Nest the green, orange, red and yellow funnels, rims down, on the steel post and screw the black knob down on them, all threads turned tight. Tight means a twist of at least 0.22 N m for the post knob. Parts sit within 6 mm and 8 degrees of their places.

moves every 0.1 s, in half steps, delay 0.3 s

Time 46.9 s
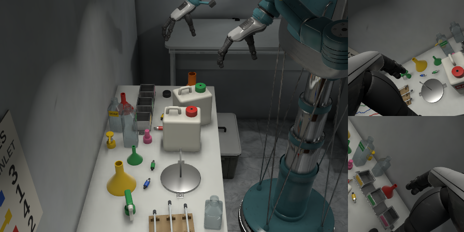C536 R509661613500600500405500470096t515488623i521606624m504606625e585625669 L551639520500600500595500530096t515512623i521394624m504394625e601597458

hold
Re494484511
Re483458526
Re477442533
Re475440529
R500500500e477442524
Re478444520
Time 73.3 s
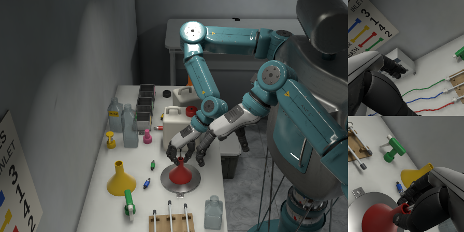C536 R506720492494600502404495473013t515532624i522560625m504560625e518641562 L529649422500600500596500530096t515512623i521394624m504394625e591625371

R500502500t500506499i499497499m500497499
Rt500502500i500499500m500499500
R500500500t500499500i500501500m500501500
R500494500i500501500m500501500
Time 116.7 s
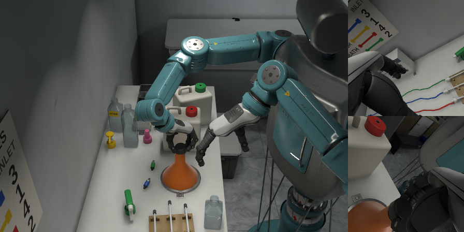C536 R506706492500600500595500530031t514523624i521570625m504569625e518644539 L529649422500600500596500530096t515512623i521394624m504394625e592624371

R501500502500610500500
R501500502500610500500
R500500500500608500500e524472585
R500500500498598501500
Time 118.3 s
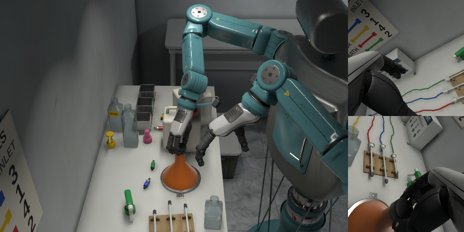C536 R506706493501600500435501424030t512524624i521570625m504569625e524634580 L529649422500600500596500530096t515512623i521394624m504394625e592624371

R501498497503612501500e479502390
R501498497503612501500
R501498497503612501500e497494396
R501500497502612499500e506464398
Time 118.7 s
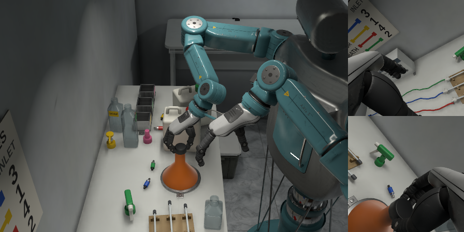C536 R506706493501600500400501491030t513524624i521570625m504569625e519638565 L529649422500600500596500530096t515512623i521394624m504394625e591625371

R501498497502602499500t505514496e512456413
R501498497502584499500
R501498497502556499500
R501498497502526499500e502502484
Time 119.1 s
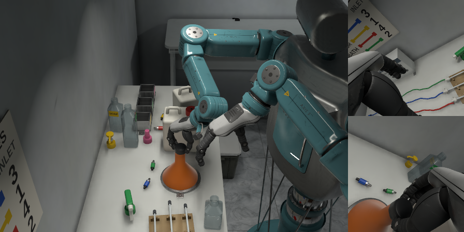C536 R506706493501600499425501566030t514524624i521570625m504569625e518636544 L529649422500600500596500530096t515512623i521394624m504394625e591625371

hold
hold
Rt504513497m500496499
Rt502506499i500495499m500498500
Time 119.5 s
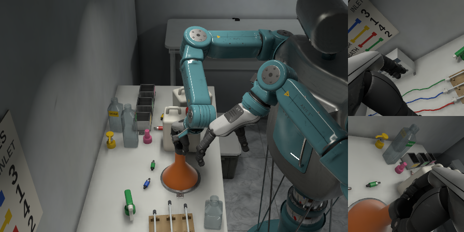C536 R506706493500600500459500591030t514524624i521570625m504569625e519634536 L529649422500600500596500530096t515512623i521394624m504394625e591625371

R499498498501496497500t499500500i500501500m500501500
R499498498501486497500t500499500
R499498498500472500500t500499500i500501500m500502500
R500498500500438500500t500498500i500502500m500502500
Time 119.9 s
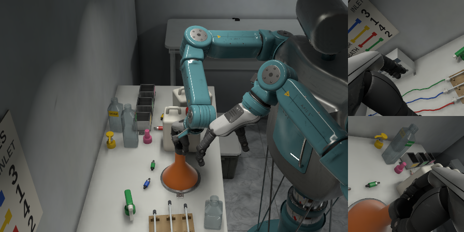C536 R506706493500600500459500591031t514523624i521571625m504569625e519634536 L529649422500600500596500530096t515512623i521394624m504394625e591625371

R500500500500406500500t500497500i500503500m500503500e499472546
R500500500499392498500t501495500i500504500m500505500
R503500501499390498500
R503500501499390498500e506482588
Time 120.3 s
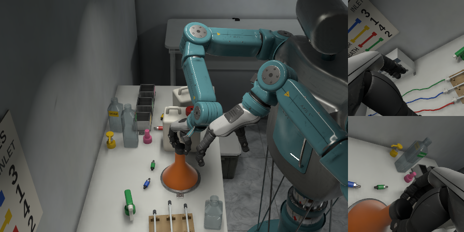C536 R506706492500600500432500573036t514521624i521574625m504572625e519632539 L529649422500600500596500530096t515512623i521394624m504394625e591625371

R500500500500388500500
R500500500498388501500m501500500e518490603
R501500502497390499500
R499500503499394498500e525486578
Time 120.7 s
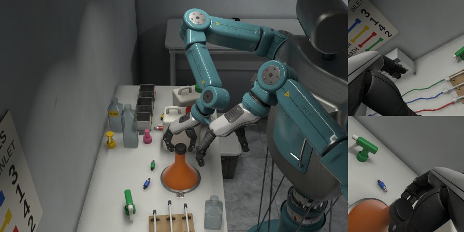C536 R506706492501600501400501500045t515517624i521577625m503577625e519627555 L529649422500600500596500530096t515512623i521394624m504394625e591625371

R498502501499398498500
R497500499499420498500e516460513
R496498500497446499500
R497498499497460499500
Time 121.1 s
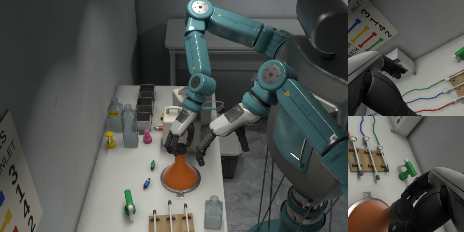C536 R506706493500600501430501428045t515517624i521577625m504577625e524625573 L529649422500600500596500530096t515512623i521394624m504394625e591625371

R498498501499464498500e505466476
R496498500500466500500
R496500500501464502500
R500502500500454500500e485594549
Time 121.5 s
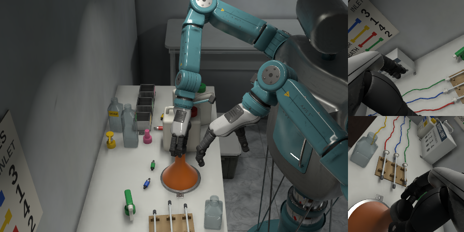C536 R506706492501600500465501406045t515517624i521577625m504577625e526617573 L529649422500600500596500530096t515512623i521394624m504394625e591625371

R501502502500438500500e487612542
R499500503500430500500e487602516
R500500500500418500500
R500502500500402500500
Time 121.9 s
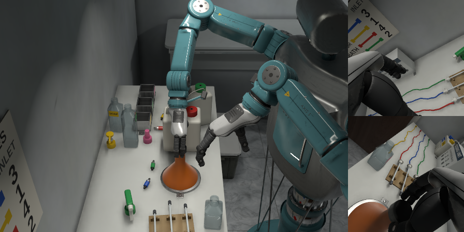C536 R506706492501600501495501400045t515517624i521577625m504577625e525624576 L529649422500600500596500530096t515512623i521394624m504394625e591625371

R499498498497390499500e475534422
R500500500497386499500
R499500498500386500500e482512393
R499502498501388502500
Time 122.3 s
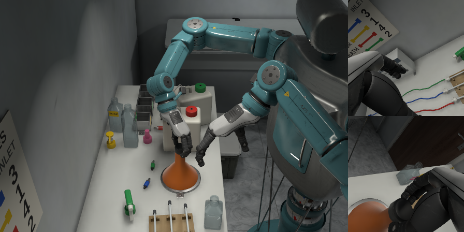C536 R506706493500600501556500417045t515517624i521577625m504577625e521642574 L529649422500600500596500530096t515512623i521394624m504394625e591625371

R499500498501388502500e497492391
R500500500502388504500
R500500500502388504500e508486413
R498500501502386504500
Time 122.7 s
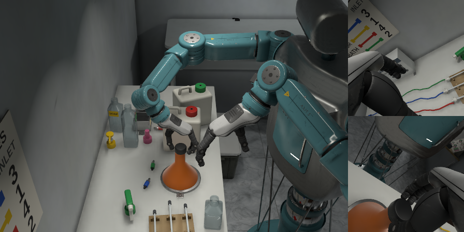C536 R506706492502600499599498485045t515517624i521577625m504577625e517646553 L529649422500600500596500530096t515512623i521394624m504394625e591625371

R496498500502396504500e510482451
R497500499502414504500
R498500501502444504500
R498500501502474504500
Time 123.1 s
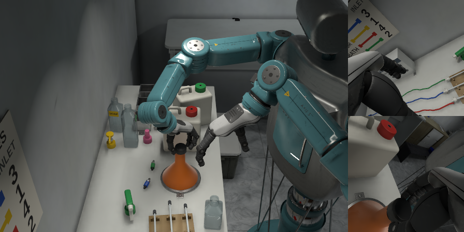C536 R506706492502600499579499561045t515517624i521577625m504577625e518644536 L529649422500600500596500530096t515512623i521394624m504394625e591625371

hold
hold
Rt500503500i500497500m500497500
R500500500500502500500t500505500i500495500m500495500
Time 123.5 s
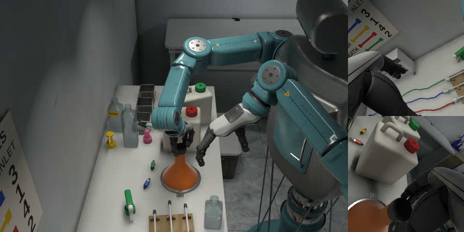C536 R506706492501600500554500584045t515517624i521577625m504577625e519642532 L529649422500600500596500530096t515512623i521394624m504394625e591625371

R500500500500504500500i500495500
R500500500500504500500t500504500i500495500m500495500
R500500500500504500500t500503500i500495500m500495500
R500500500500508500500t500498500i500499500m500495500
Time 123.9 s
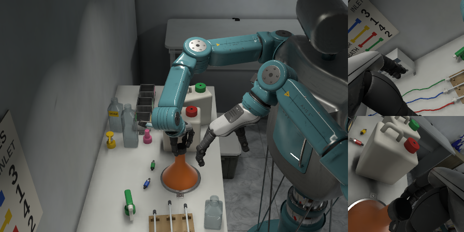C536 R506706492501600500554500584038t515520624i521573625m504573625e519642532 L529649422500600500596500530096t515512623i521394624m504394625e591625371

R500500500500520500500m500495500
R498500501500536500500t501505499i500495499m500499499e498502505
R498500501500566500500t501512498i500491498m500498498
R497500499500594500500t501517497i499488497m500496498e493510535
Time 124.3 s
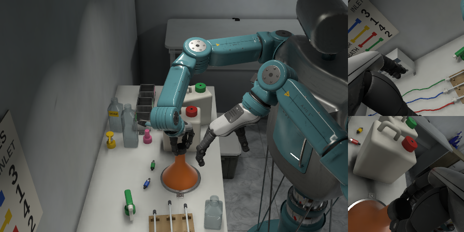C536 R506706492501600500559500581035t515520624i521571626m505568626e519642532 L529649422500600500596500530096t515512623i521394624m504394625e591625371

R500500500500608500500t502515497m500495498
R500500500500610500500e491504573
R500500500500610500500
R500500500500610500500
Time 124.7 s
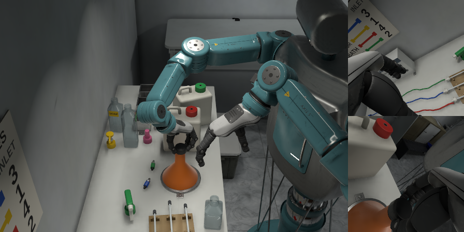C536 R506706492500600500592500539031t514523624i521570625m504568625e518643536 L529649422500600500596500530096t515512623i521394624m504394625e591625371

R501500502500610500500e509490607
R501498502500610500500
R501500502500610500500e521478599
R501500502497608499500
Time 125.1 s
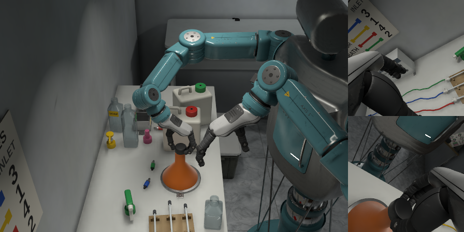C536 R506706492500600501592500461031t515522624i521570625m504568624e517644554 L529649422500600500596500530096t515512623i521394624m504394625e591625371

R503498501498598501500e524460566
R503500501498586501500
R502500499498576501500e516436519
R502498499498564501500
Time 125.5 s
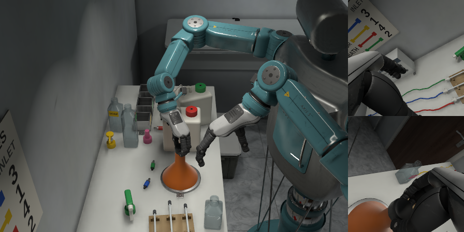C536 R506706493501600501536501407031t514522624i521570625m504568624e521640574 L529649422500600500596500530096t515512623i521394624m504394625e591625371

R502498499500552500500
R504500500500548500500e507454484
R504500500500548500500t502513498i500490498m500497500e503492501
R506500500502556499500t502515497m500496499e495544519
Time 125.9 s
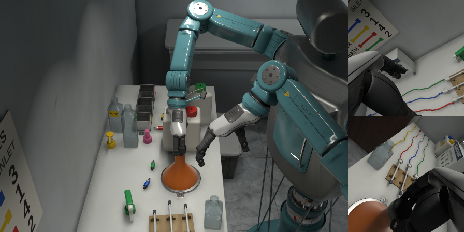C536 R505706493501600500485500401031t514522624i521570625m504568624e525628578 L529649422500600500596500530096t515512623i521394624m504394625e591625371

R504500498502574499500t503515497i500489498e491578521 Le500504500
R502500499501588502500e485572500
R502500499499600503500t505515497
R502500499501608502500e472520425
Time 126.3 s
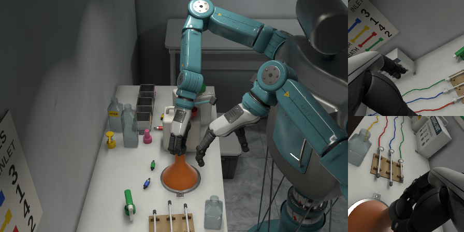C536 R506706493501600501448502415031t512522624i521570625m504568625e525626579 L529649422500600500596500530096t515512623i521394624m504394625e591625371

R501500497500610500500
R501498497503610501500e477506391
R501498497503612501500e485504388
R503500497503612501500e492502395
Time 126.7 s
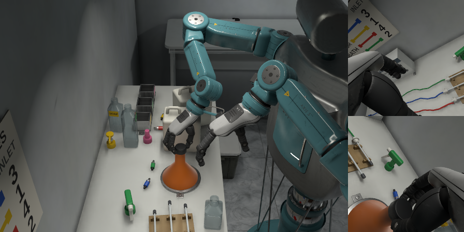C536 R506706493501600500404501472031t514522624i521570626m504568625e521636572 L529649422500600500596500530096t515512623i521394624m504394625e591625371

R501500497503610501500e501484402
R501498497502606499500e509472406
R501498497502594499500e510480429
R501498497502572499500
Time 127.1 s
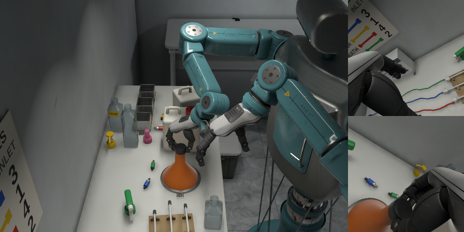C536 R506706493501600499414501550031t514522624i521570626m504568625e517637551 L529649422500600500596500530096t515512623i521394624m504394625e591625371

R501498497502540499500
hold
R501498497500502500500
hold
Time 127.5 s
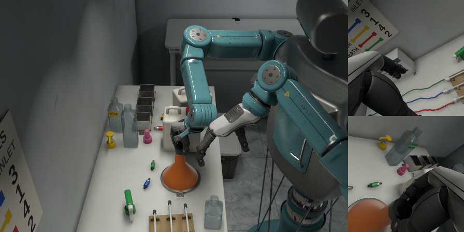C536 R506706493501600500457500590031t514522624i521570626m504568625e519634537 L529649422500600500596500530096t515512623i521394624m504394625e591625371

hold
Rt503510498i499492498m500497499
R499498498500494500500t501503500i500498500m500499500
R499500498500486500500t500499500i500501500m500501500
R499500498502472499500t500499500i500501500m500501500
R499500498501438497500t500498500i500502500m500502500e499480524
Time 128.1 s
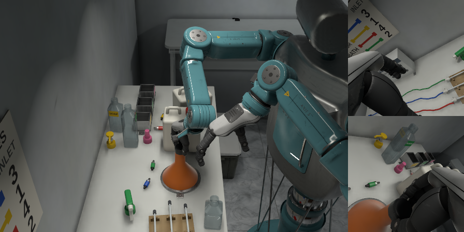C536 R506706493500600500460500592031t514523624i521570626m504568625e519635536 L529649422500600500596500530096t515512623i521394624m504394625e591625371

R500500500499406498500t500497500i500502500m500502500
R501500502499392498500t500494500i500506500m500506500e499468567
R500500500500388500500t501497500i500504499m501507499
R500500500500388500500m500504500e506476590
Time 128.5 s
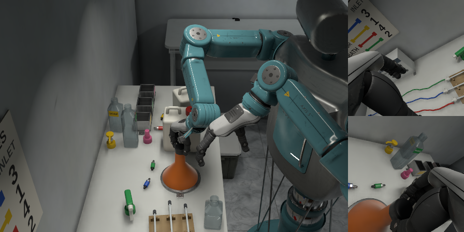C536 R506706492500600500439500579035t514521624i521573626m504571625e519633539 L529649422500600500596500530096t515512623i521394624m504394625e591625371

R503500501499390498500m500501500
R503500501499390498500e516488604
R501500502497390499500
R498500501497392499500e525490578
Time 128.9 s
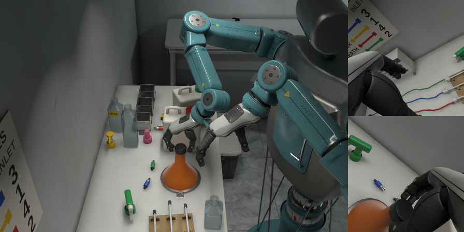C536 R506706492500600501401500510045t515517624i521577625m504577625e519627555 L529649422500600500596500530096t515512623i521394624m504394625e591625371

R499500503499398498500
R498500501499420498500
R496498500497446499500e510460487
R497500499497460499500
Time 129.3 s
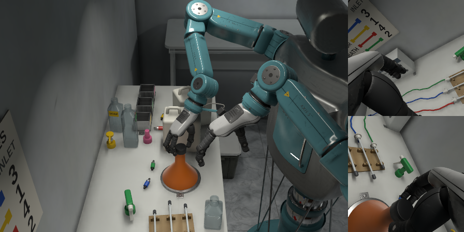C536 R506707492501600501424501435045t515517624i521577625m504577625e524625574 L529649422500600500596500530096t515512623i521394624m504394625e591625371

R498498501500462500500e504472477
R496498500500462500500
R497500499500460500500
R499502498500450500500e486598545 Le498500501
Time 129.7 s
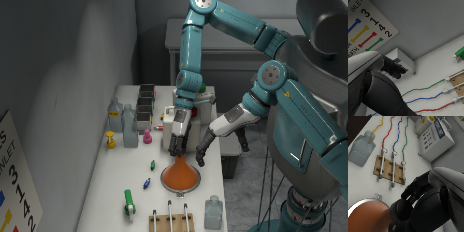C536 R506706493501600501462501408045t515517624i521577625m504577625e526617573 L529649422500600500596500530096t515512623i521394624m504394625e591626371

R500502500500436500500e487612538
R500500504499430498500
R501500502499416498500
R499500498498398501500
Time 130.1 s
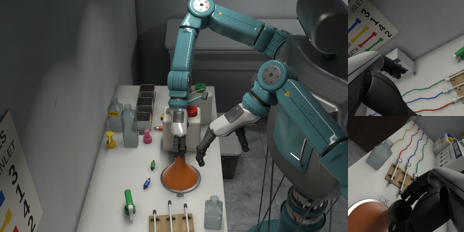C536 R506706492500600501492501400045t515517624i521577625m504577625e525626577 L529649422500600500596500530096t515512623i521394624m504394625e591625371

R499502498498388501500
R500500500500388500500e477522401
R502500499500388500500
R499500498501388502500e490502390
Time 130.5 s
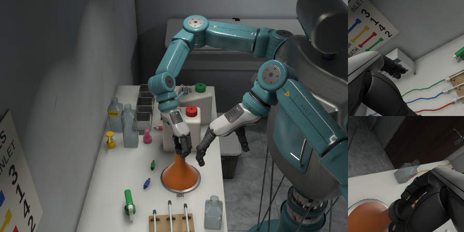C536 R506706493501600501551500414045t515517624i521577625m504577625e521642573 L529649422500600500596500530096t515512623i521394624m504394625e591626371

R500502500501388502500e497490391 Le504494498
R498500501502386504500
R498500501502386504500e509488416
R498502501503388503500
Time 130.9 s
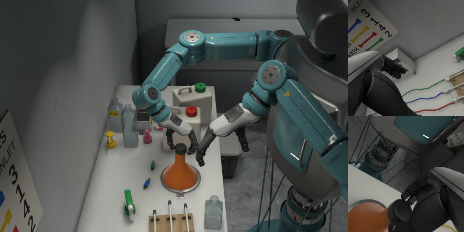C536 R506706492501600499598499478045t515517624i521577625m504577625e517646552 L529649422500600500596500530096t515512623i521394624m504394625e591626371

R497500499502402504500
R497500499502418504500e507482474
R498498501502448504500
hold
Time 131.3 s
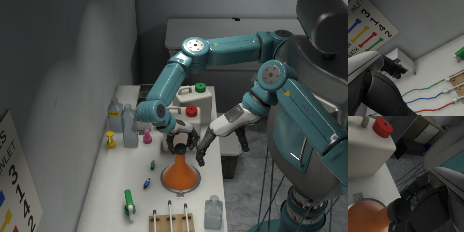C536 R506706492502600499582499557045t515517624i521577625m504577625e519644535 L529649422500600500596500530096t515512623i521394624m504394625e591625371

hold
hold
hold
Rt500505500i500496500m500496500
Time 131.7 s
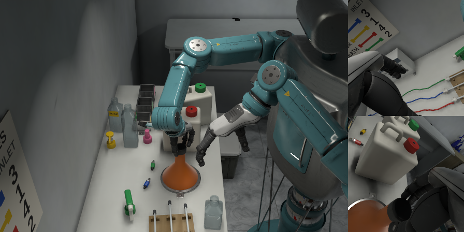C536 R506706492501600500554500584045t515517624i521577625m504577625e519641532 L529649422500600500596500530096t515512623i521394624m504394625e591625371

R500500500500502500500m500495500
Rt500505500i500495500m500495500
R500502500500504500500t500504500i500496500m500495500
R500502500500504500500t500499500i500501500m500495500
R500500500500508500500i500501500m500495500
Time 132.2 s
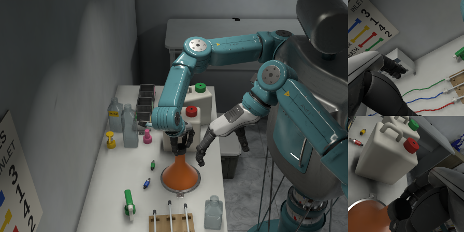C536 R506706492500600500555500584037t515521624i521574625m504573625e519641532 L529649422500600500596500530096t515512623i521394624m504394625e591625371

R500500500500520500500t500504500i500497500m500500499
R498500501500536500500t501510498i500493499m500498499
R498500501500566500500e494510517
R498500501500594500500t502507498i500496499
